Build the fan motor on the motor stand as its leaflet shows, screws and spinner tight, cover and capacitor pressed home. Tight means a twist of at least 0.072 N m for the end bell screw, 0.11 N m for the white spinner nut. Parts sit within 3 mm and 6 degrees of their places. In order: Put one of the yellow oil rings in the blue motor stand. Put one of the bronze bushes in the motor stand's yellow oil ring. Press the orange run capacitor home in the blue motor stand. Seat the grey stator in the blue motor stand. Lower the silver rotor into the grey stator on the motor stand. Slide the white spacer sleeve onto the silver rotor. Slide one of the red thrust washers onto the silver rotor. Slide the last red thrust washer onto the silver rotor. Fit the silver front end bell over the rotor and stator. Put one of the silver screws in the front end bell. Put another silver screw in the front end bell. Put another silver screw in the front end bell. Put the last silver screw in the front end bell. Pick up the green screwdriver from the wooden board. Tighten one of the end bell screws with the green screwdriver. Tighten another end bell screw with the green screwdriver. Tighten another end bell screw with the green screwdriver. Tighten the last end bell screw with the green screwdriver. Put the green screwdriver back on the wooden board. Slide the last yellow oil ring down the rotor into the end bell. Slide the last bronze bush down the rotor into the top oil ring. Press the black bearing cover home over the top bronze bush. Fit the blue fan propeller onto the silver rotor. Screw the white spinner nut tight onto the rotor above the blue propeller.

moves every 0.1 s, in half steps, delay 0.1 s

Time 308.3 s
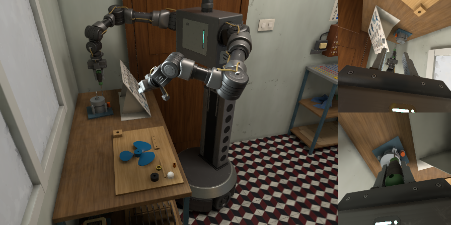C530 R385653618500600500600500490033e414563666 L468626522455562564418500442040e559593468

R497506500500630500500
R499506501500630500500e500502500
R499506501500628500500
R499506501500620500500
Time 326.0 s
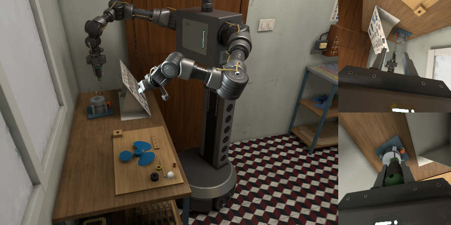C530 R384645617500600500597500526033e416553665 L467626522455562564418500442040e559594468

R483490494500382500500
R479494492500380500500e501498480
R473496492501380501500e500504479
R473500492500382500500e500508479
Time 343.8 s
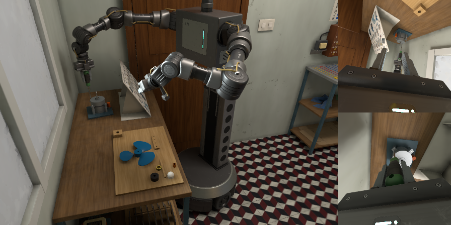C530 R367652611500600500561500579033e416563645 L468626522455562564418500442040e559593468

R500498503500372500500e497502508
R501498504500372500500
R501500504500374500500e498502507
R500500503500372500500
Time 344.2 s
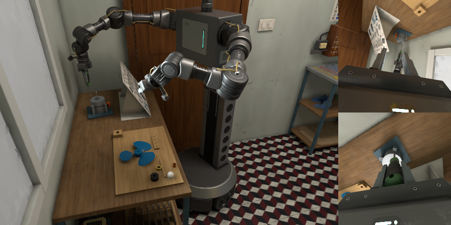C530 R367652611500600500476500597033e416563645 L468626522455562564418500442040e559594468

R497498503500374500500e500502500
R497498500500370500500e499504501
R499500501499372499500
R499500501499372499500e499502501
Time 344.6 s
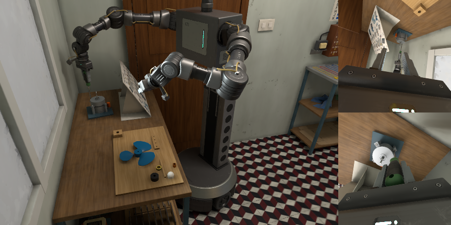C530 R367652612500600500405500532033e416563645 L468626522455562564418500442040e559594468

R499502501500372500500
R499506501500372500500e499508499
R499508499500424500500
R500508500500520500500
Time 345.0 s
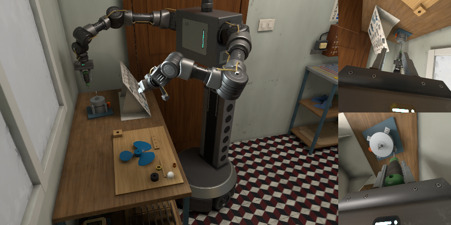C530 R366653612500600500410500456033e416564645 L468626522455562564418500442040e559594468

R503508500500596500500
R503508500500626500500
R503506500499628499500
R503506500499630499500e497514506
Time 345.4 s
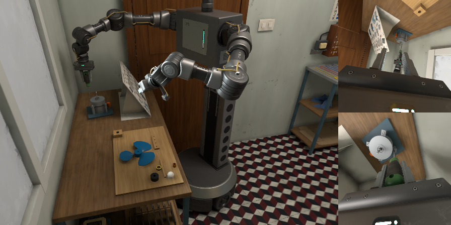C530 R367653611500600500402500518033e415568645 L468626522455562564418500442040e559594468

R501506499500630500500e497502503
R503506497500630500500
R503506497500630500500e501502501
R500506497499628499500
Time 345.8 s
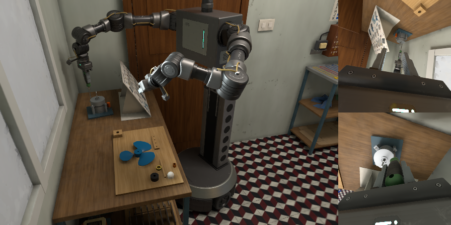C530 R367653611500600500452499588033e415568646 L468626522455562564418500442040e559594468

R500506497499630499500e500500497
R500506497500630500500e500502497
R500506497500628500500e501500499
R497506497500628500500e503500494
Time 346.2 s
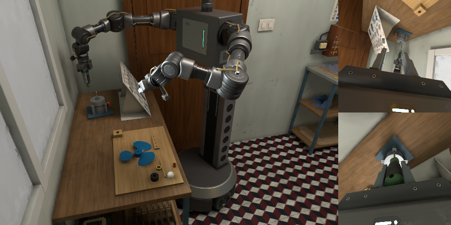C530 R367653611500600500539500592033e415568645 L468626522455562564418500442040e559594468

R497506497499630499500
R497506497500628500500e502508493
R497506500500630500500e502504496
R497506500499630499500e502500496
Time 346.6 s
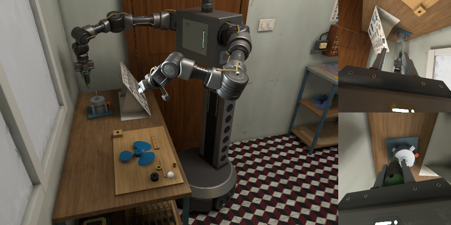C530 R367653610500600500596500528033e416569644 L468626522455562564418500442040e559593468

R496506501499630499500e502502496
R497506500500630500500e499504499
R497506500500630500500e501508499
R499506501500628500500e499508501
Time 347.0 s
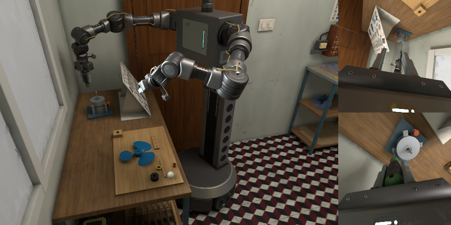C530 R366653610500600500582500443033e416569643 L468626522455562564418500442040e559594468

R497506503500630500500e499502499
R498506504500630500500
R500506503500604500500
R499506501500554500500
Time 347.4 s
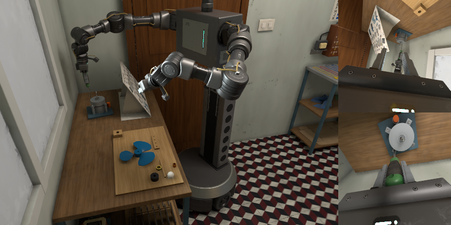C530 R366653611500600500501500400033e416570643 L468626522455562564418500442040e559594468

R499506501499518499500
hold
hold
R500494497500450500500e497476506
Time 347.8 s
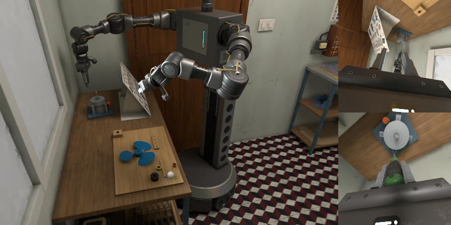C530 R366653611500600500493500400033e416571643 L468626522455562564418500442040e559594468

R500484497500400500500
R501486499500374500500
R503496497500372500500
R504502499500374500500
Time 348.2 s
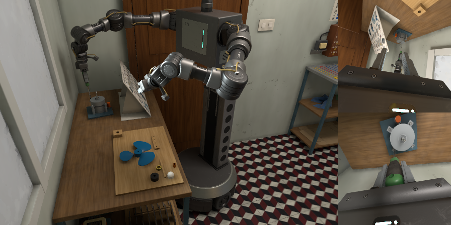C530 R366652611500600500556500417033e416565644 L468626522455562564418500442040e559594468

R503502497500372500500e498488504
R501500499499372501500e500498506
R503500500500372500500
R501500501500372500500e498498504
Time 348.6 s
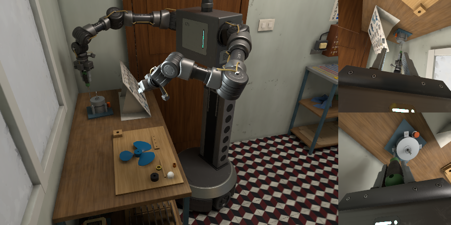C530 R367652610500600500600500502033e416563644 L468626522455562564418500442040e559593468

R503498500500372500500e498500504
R503498500500372500500e498502504
R501498501500374500500e498498504
R501500504500374500500e500498503
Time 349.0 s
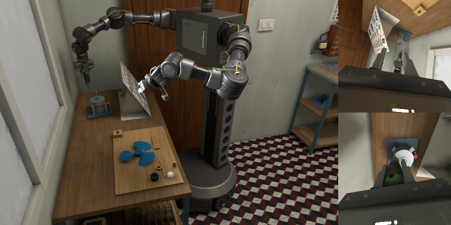C530 R367652610500600500569500572033e416563644 L468626522455562564418500442040e559594468

R501500504500372500500e500498503
R503500503500372500500e498498507
R501498501499372501500e500500506
R500498503499372501500
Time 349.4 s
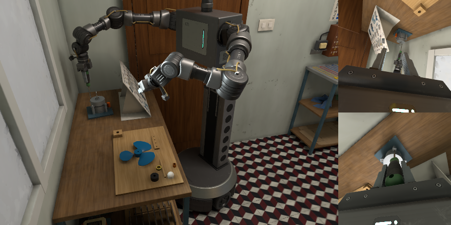C530 R367652611500600500488500599033e416563645 L468626522455562564418500442040e559594468

R497500503500372500500e500498500
R499500501500372500500e500504497
R500500500500372500500e500508497
R499498501500372500500e499506501
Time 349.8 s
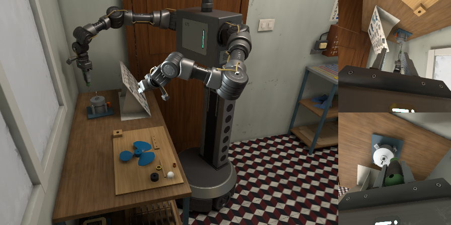C530 R367652611500600500415500552033e416563646 L468626522455562564418500442040e559593468

R499500501500372500500
R499504501500372500500e502498496
R497506500500388500500
R500510500500472500500
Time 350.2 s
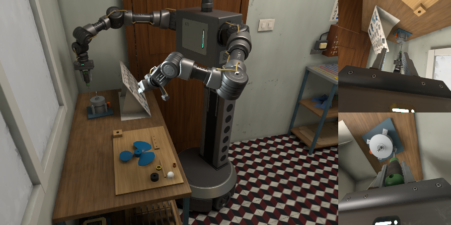C530 R366653612500600500406500467033e416563645 L468626522455562564418500442040e559594468

R501508499500562500500
R503508500500616500500
R501508501499628499500
R501506501499630499500
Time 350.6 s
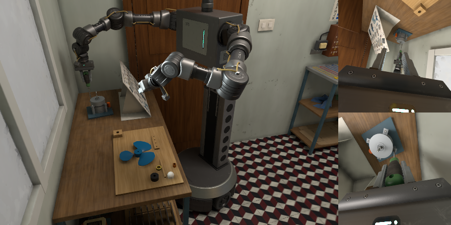C530 R367653611500600501400500507033e416566645 L468626522455562564418500442040e559594468

R503506500500630500500e496516504
R503506497500630500500e497506503
R501506499500630500500
R500506497500630500500e499504499
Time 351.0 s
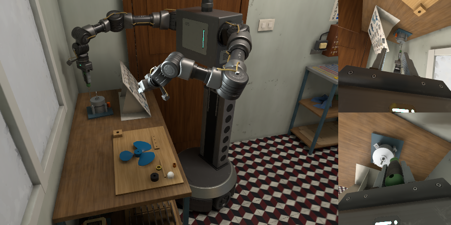C530 R367653611500600500453500588033e415569645 L468626522455562564418500442040e559594468

R500506497500628500500
R500506497500628500500e497500500
R500506497500630500500e500500497
R499506499499630499500e499500499
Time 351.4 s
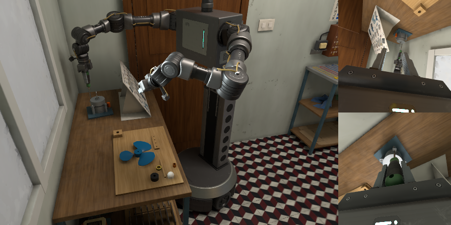C530 R367653611500600500528500596033e416568645 L468626522455562564418500442040e559594468

R497506497500628500500
R497506497500630500500e500504494
R499506499500630500500e501500499
R497506500500628500500e500500497
